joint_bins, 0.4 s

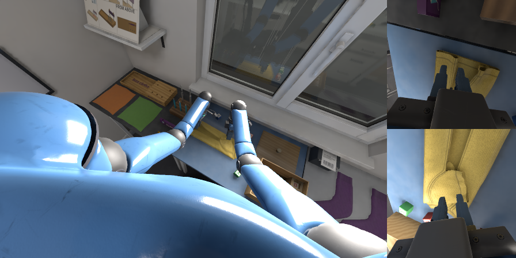R joints -17 30 64 2 -114 -83, 512 -78 70, -35 -6 -94, 92 17 -35, 20. L joints -9 30 62 -1 -113 86, 525 145 61, -35 8 -93, 91 -21 -36, 20. Torso joints 690. Base. Camera 91 21 838, 45 16 -88, 33 -94 0

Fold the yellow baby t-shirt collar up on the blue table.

126 126 133 129 128 124 55 127 119 145 125 124 115 61 128 128 128 128
